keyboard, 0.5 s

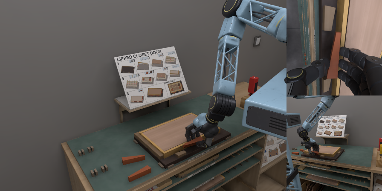R 232 669 967, -25 88 41, -47 -48 74, 15, tips 0 -21 176, 30 18 178, 0 18 178, -30 18 178. Base. Camera 1610, -2 40 92, 100 5 0

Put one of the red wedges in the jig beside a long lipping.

> f12 j1 thumb 0 -16 5 index 0 9 2 middle 0 8 2 ring 0 10 3
